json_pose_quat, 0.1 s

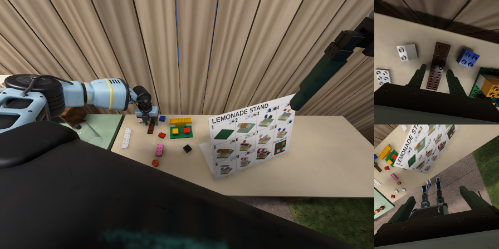R 336 -142 1252, 0 0 -100, 0 -100 0, 110. L 506 383 798, 1 1 -100, 33 -94 0, 51. Base. Head 20 52. Camera 145 25 1377, 58 21 -79, 34 -94 0
{"right": {"position": [0.336, -0.142, 1.252], "rotation": [0.000, -1.000, 0.000, 0.000], "gripper": 0.110}, "left": {"position": [0.506, 0.383, 0.798], "rotation": [0.003, -0.986, -0.166, -0.004], "gripper": 0.051}, "base": [0.000, 0.000, 0.000], "head": [0.351, 0.906]}

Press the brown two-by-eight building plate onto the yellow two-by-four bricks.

{"right": {"position": [0.337, -0.142, 1.252]}, "left": {"position": [0.506, 0.383, 0.791], "rotation": [0.001, -0.986, -0.165, -0.001]}}
